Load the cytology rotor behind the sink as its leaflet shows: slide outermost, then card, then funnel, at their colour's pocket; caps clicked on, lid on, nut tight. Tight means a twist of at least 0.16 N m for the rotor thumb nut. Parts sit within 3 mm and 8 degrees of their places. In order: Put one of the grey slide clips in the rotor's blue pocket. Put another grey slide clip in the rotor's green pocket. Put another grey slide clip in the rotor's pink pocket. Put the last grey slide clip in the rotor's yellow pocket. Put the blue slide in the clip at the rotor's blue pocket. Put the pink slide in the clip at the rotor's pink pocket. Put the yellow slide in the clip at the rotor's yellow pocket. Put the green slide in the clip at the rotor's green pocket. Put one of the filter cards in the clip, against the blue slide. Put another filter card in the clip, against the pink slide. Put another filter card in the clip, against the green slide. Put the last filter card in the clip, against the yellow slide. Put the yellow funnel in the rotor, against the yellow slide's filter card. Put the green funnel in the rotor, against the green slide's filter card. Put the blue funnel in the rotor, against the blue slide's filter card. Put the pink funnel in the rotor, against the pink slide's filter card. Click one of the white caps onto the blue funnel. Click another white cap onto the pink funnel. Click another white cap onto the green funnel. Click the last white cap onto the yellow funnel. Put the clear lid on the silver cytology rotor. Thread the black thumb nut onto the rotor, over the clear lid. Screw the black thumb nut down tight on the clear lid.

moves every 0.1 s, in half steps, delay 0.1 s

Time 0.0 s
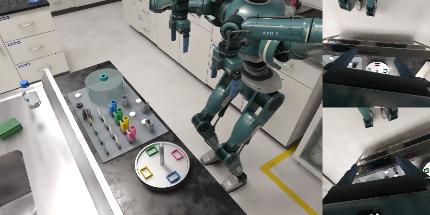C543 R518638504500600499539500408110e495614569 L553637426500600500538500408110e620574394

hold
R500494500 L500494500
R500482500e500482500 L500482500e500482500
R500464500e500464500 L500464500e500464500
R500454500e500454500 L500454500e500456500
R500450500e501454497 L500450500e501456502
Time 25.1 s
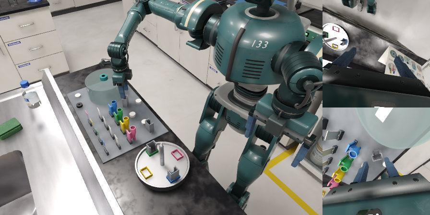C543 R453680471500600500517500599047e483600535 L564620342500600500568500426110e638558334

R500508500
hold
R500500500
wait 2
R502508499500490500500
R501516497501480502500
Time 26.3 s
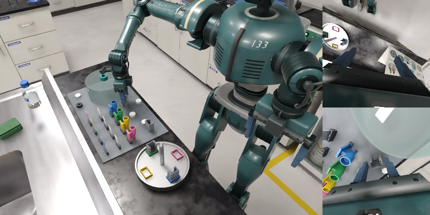C543 R453688471500600501508499600047e480602533 L564620342500600500568500426110e638558334

hold
hold
R500500500500500500460
R500500500500500500460
R500500500500500500460
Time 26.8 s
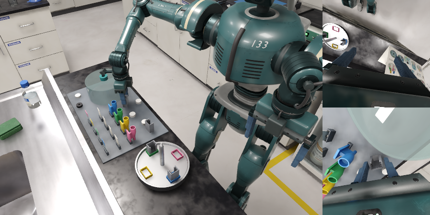C543 R453688471499600501508499600035e480602533 L564620342500600500568500426110e638558334

R500500500500500500465
hold
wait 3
R503482498
R507462492500498500500
R518438471498494501500
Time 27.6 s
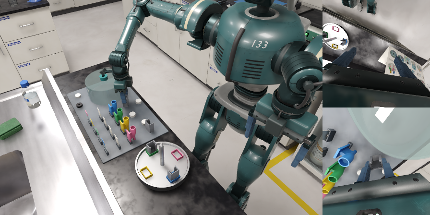C543 R454686470499600501508499600033e481601534 L564620342500600500568500426110e638558334

R534426449500488500500
R544438423500482500500
R551462398500476500500
R556482387500474500500e432532410
R559496387500474500500e434528397
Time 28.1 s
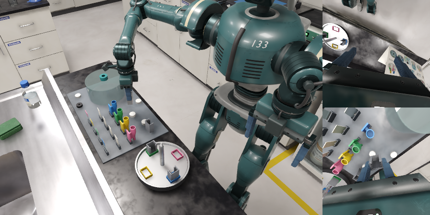C543 R465671450499600500492500600033e471606521 L564620342500600500568500426110e638558334

R565500391500474500500e441528386
R573500397499476498500e454530384
R582500404499476498500e465526380
R589500409500474500500
R589500409500474500500
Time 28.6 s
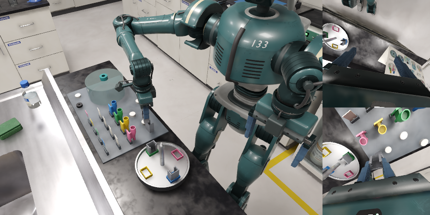C543 R485671421499600501468499595033e459614487 L564620342500600500568500426110e638557334

R588500407500474500500
R579508408497476499500
R570518411497478499500
R551532431500482500500
R534542454500488500500
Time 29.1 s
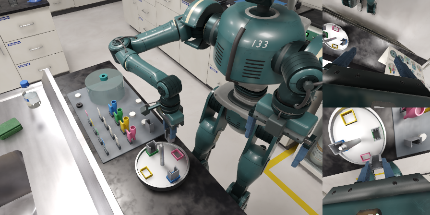C543 R507674397498600500447499585033e463620455 L564620342500600500568500426110e638557334

R517536477497494499500e512516477
R505522493e503506496
R499510498
hold
hold
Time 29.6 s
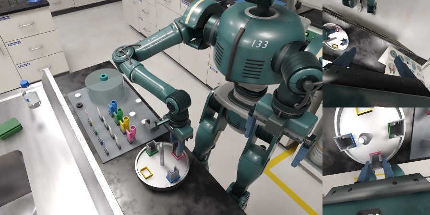C543 R510680392498600500444499583033e465623452 L564620342500600500568500426110e638558334

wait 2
R503500501
R503502498
R503504498
R502508499
R500508500
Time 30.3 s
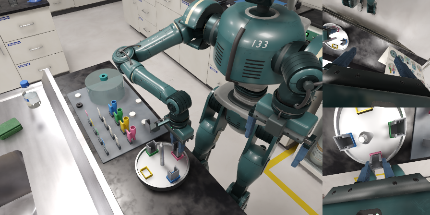C543 R510681392499600500444499583033e465623451 L564620342500600500568500426110e638558334

R500508500
R500506500
R500506500
R500508500
R500510500
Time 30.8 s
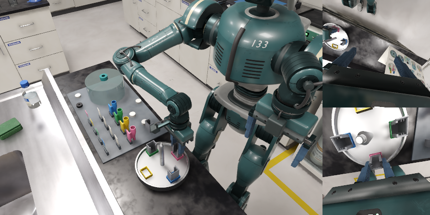C543 R510683392498600500444499583033e465624451 L564620342500600500568500426110e638558334

R500508500
R500506500
R500504500
hold
hold
R500502500500500500514
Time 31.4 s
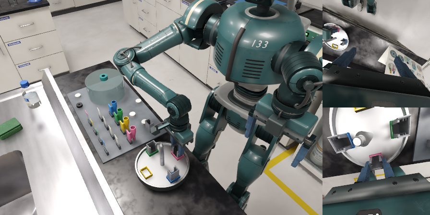C543 R510685392498600500444499583033e466625451 L564620342500600500568500426110e638558334

R500502500500500500510
hold
hold
R500488500
R498468501
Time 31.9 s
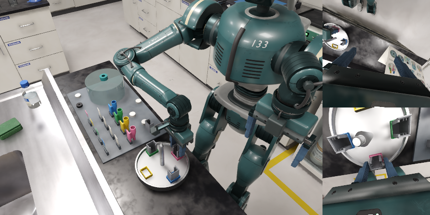C543 R510684392499600500444499583043e466625451 L564620342500600500568500426110e638558334

R493456508500500500504
R486458519
R470470544
R449486572500498500500
R431498591
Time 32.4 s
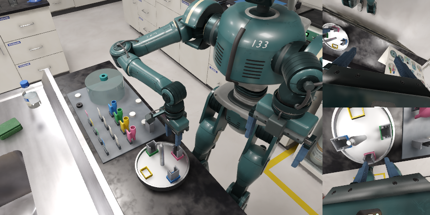C543 R503675401498600499443499582047e461619463 L564620342500600500568500426110e638558334

R417502599501498497500
R416502595e496468637
R422502589502498499500
R443508575
R480522555500498500500
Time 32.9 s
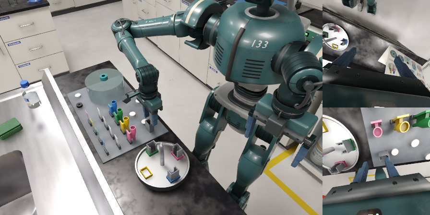C543 R483676427500600500442500581047e461613498 L564620342500600500568500426110e638558334

R501526531
R504522511
R501514502
hold
hold
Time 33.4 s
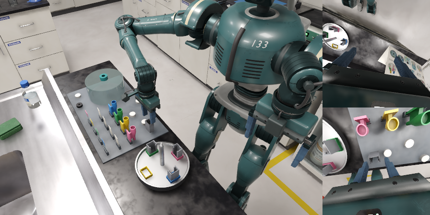C543 R483681431500600500441500581047e462614502 L564620342500600500568500426110e638558334

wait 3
R501502493
R500504488502502499500
R501508493
R499514498500500500500
R500524500
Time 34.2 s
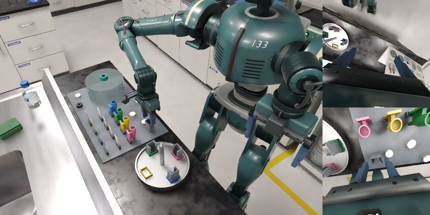C543 R483682429500600501442500582047e462615500 L564620342500600500568500426110e638558334

R500528500
R500524500
R500518500
hold
hold
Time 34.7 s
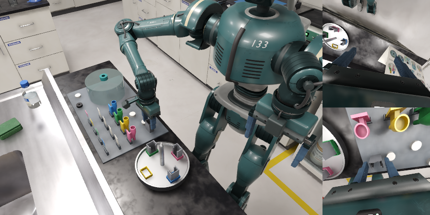C543 R483688429500600500442500581047e462617499 L564620342500600500568500426110e638558334

R500500500500500500460
R500500500500500500460
R500500500500500500460
R501500502500500500462
hold
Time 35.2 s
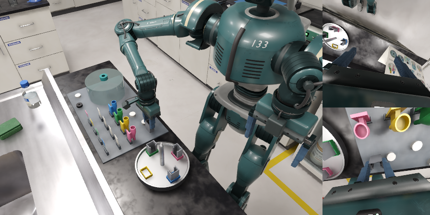C543 R483688429500600500442500581033e462617499 L564620342500600500568500426110e638558334

R500500500
hold
hold
R499484498
R498464492
R497442470
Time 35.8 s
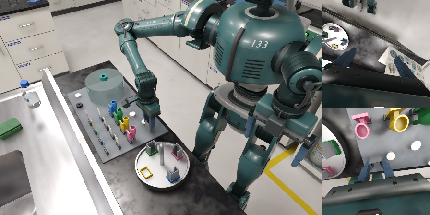C543 R483685429500600500442500581033e462616499 L564620342500600500568500426110e638558334

R497428445
R497428417e479478418
R498436394500502500500
R497460383
R496486378
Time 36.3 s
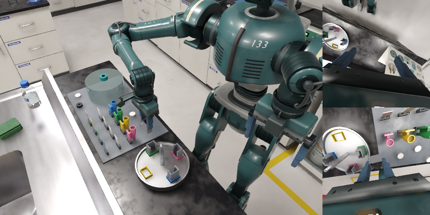C543 R482668404500600501443500582033e458612475 L564620342500600500568500426110e638558334

R495498377498502501500
R497506383
R498522398
R497538421
R499550453498502501500
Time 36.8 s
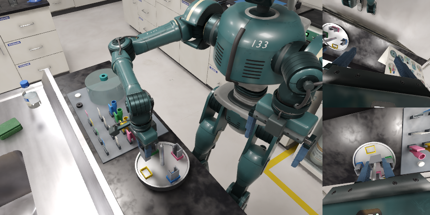C543 R482671375500600501443500582033e464615448 L564620342500600500568500426110e638558334

R497552479
R497540495
R500522500
hold
R500504500
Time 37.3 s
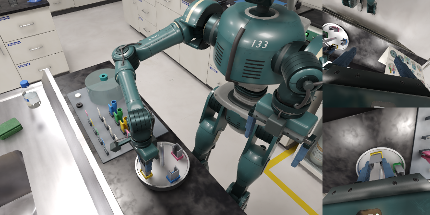C543 R481680372500600500444500583033e466619445 L564620342500600500568500426110e638558334

hold
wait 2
R499500503
R497502504499500503500
R497504504
R501508502
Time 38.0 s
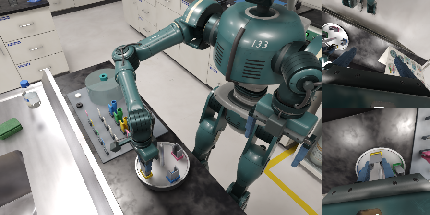C543 R481680373499600500444499583033e466619446 L564620342500600500568500426110e638558334

R500510500
R500508500
R500508500
R500508500
R500508500
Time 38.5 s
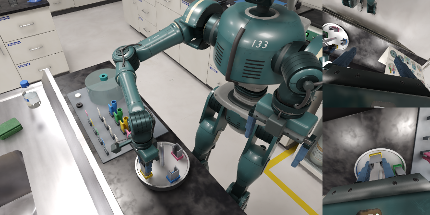C543 R481683373499600500444500583033e466620446 L564620342500600500568500426110e638558334

R500508500
R500508500
R500506500
R500504500
hold
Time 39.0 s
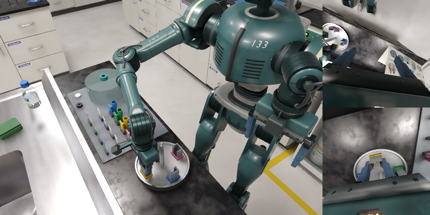C543 R481685373499600500444499583033e467621446 L564620342500600500568500426110e638558334

hold
R500504500500500500514
R500504500500500500510
hold
R500500500
R500494500
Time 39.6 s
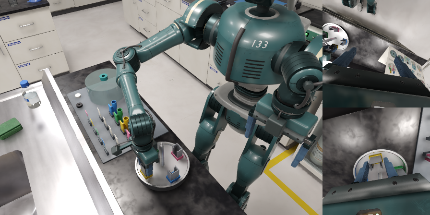C543 R481685373499600500444499583043e467621446 L564620342500600500568500426110e638558334

R498476501
R497456502500502500472
R491442505500508500500
R482442512500520500500
R462462526500542500500
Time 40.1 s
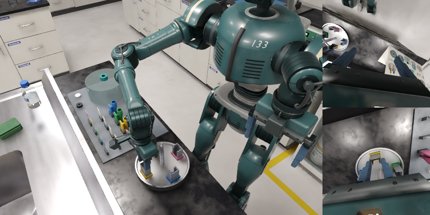C543 R480675374499600499448500585021e464616448 L564620342500600500568500426110e638558334

R444486540500564500500
R432498547500578500500
R427500550502584499500
R427500550502584499500
R426502552500586500500
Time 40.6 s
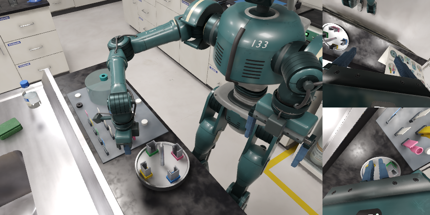C543 R463671386499600500513500599015e460615462 L564620342500600500568500426110e638558334

R426506552500586500500
R427510550500582500500e494496542
R437514544500574500500
R450514534500560500500
R467508523500536500500
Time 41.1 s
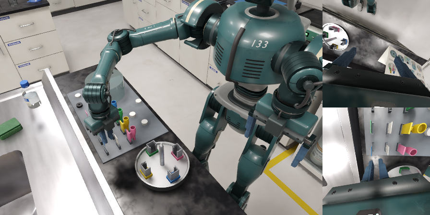C543 R444674399500600500578500563015e459616473 L564620342500600500568500426110e638557334

R483502510500518500500
hold
R500500500
hold
hold
hold
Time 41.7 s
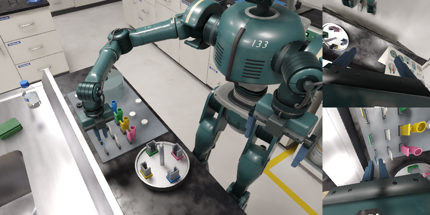C543 R440675401500600500585500553015e459616474 L564620342500600500568500426110e638557334

R501506497
R501514497
R501522497
R500524500
R500520500
R500514500
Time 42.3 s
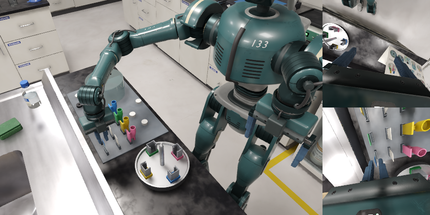C543 R441679401500600500585500553015e459618473 L564620342500600500568500426110e638557334

hold
hold
R500500500500500500485
hold
hold
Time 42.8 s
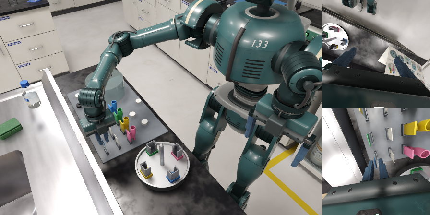C543 R441680401500600500585500553007e459618473 L564620342500600500568500426110e638557334

hold
hold
hold
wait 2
R500474500
R502448499500498500500
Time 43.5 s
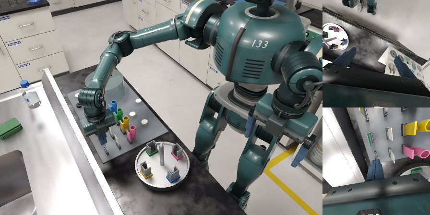C543 R441678401500600500585500553000e459617473 L564620342500600500568500426110e638557334

R507432496500494500500
R517430490500486500500
R545436477500468500500
R575450463500448500500
R598472450500432500500
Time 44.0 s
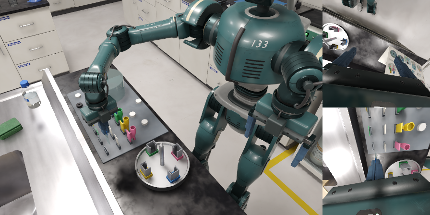C543 R451661396499600500569501572000e458611470 L564620342500600500568500426110e638557334

R612492442500420500500
R619500438500416500500
R617500439500416500500
R617500439500416500500e523492418
R616500440500418500500e529492417
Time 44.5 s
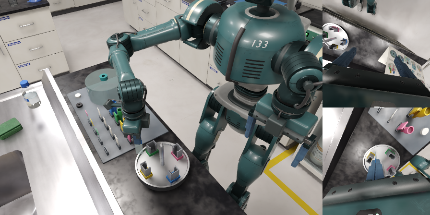C543 R483660379499600500497500600000e462611451 L564620342500600500568500426110e638558334

R610500443500424500500
R600502449499430498500
R569508464499450498500
R541516479500472500500
R518518492500488500500
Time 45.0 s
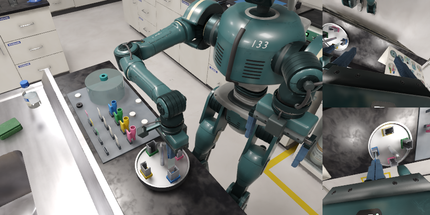C543 R505662367499600500445499584000e471611434 L564620342500600500568500426110e638558334

R505514497
R499506498499500498500
hold
R498500501
hold
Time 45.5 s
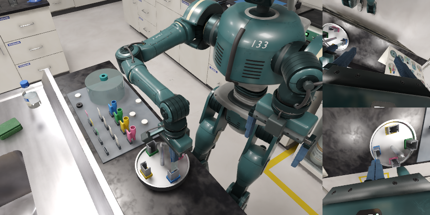C543 R506664367499600500444500583000e472612434 L564620342500600500568500426110e638558334

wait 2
R502502499
R503502496
R503504496
R501504497
R500506500
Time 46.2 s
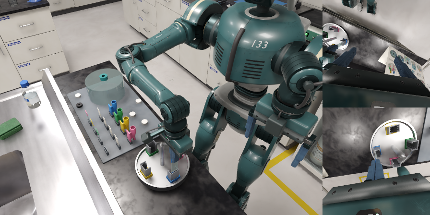C543 R506665367499600500444500583000e472612433 L564620342500600500568500426110e638558334

R500506500
R500506500
R500508500
R500510500
R500510500
